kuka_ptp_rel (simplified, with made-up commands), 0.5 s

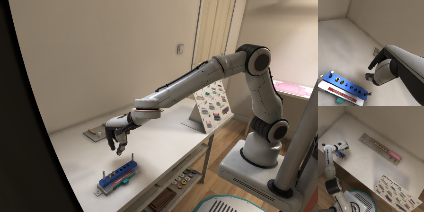R joints -57 27 92 -66 56 73, 529 503 895, 10 -2 -99, 99 1 10, 5, tips 22 47 177, 23 86 178, 9 62 106, -14 57 94, -30 56 84. Torso joints 423. Base. Camera -16 913 1406, 57 -71 -41, -76 -64 7

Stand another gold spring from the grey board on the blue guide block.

PTP_REL {A1 11.66, A2 -3.61, A3 6.53, A4 1.22, A5 -12.14, A6 -1.51}
